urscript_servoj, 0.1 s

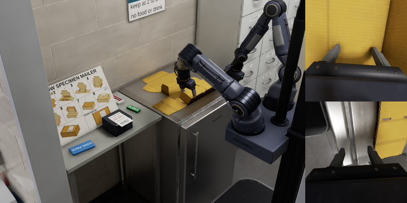R joints -29 30 -24 129 -39 16 -46, 392 -169 59, 24 0 -97, 97 -1 24, 60. L joints -1 61 16 78 -23 45 -64, 551 21 17, 0 -31 -95, -100 1 0, 84. Torso joints 550. Base. Camera -647 1437 1122, 62 -58 -53, -69 -72 -2
servoj([-0.5014, 0.5248, -0.4220, 2.2461, -0.6792, 0.2712, -0.8062]) # right
rq_move(116) # right
servoj([-0.0208, 1.0594, 0.2878, 1.3639, -0.4049, 0.7869, -1.1191]) # left
rq_move(60) # left
set_torso([0.550])
set_base([0.000, 0.000, 0.0000])

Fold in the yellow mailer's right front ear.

servoj([-0.4767, 0.6273, -0.4465, 2.2200, -0.7009, 0.1807, -0.7885]) # right
servoj([-0.0193, 1.0811, 0.2810, 1.3637, -0.4103, 0.7682, -1.1190]) # left
rq_move(59) # left
set_torso([0.549])
